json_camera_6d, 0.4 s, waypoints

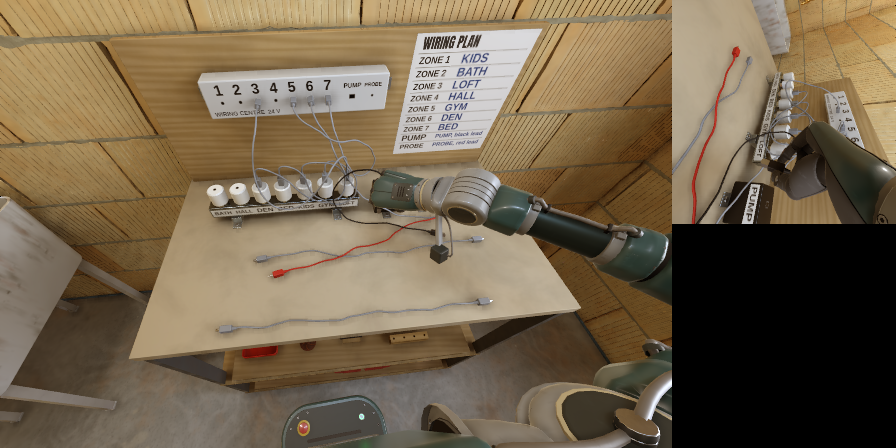R 108 -54 603, -2 -3 100, -98 -20 -2, 3, tips 16 33 124, 16 58 126, 7 44 65, -10 43 58, -22 41 53. Base. Head -9 52. Camera 583, 0 -61 -79
{"arm": {"position": [0.108, -0.054, 0.603], "rotation": [-0.196, 0.980, 0.025, -0.981, -0.195, -0.020], "gripper": 0.003, "thumb": [0.016, 0.033, 0.124], "index": [0.016, 0.058, 0.126], "middle": [0.007, 0.044, 0.065], "ring": [-0.010, 0.043, 0.058], "little": [-0.022, 0.041, 0.053]}, "base": [0.000, 0.000, 0.000], "head": [-0.152, 0.910]}

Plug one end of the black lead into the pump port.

{"arm": {"position": [0.137, -0.116, 0.628], "rotation": [-0.005, 0.964, 0.265, -0.998, 0.011, -0.057], "gripper": 0.000, "thumb": [0.017, 0.040, 0.123], "index": [0.017, 0.051, 0.124], "middle": [0.007, 0.044, 0.064], "ring": [-0.010, 0.043, 0.058], "little": [-0.021, 0.041, 0.052]}, "base": [0.000, 0.000, 0.000], "head": [-0.153, 0.909]}
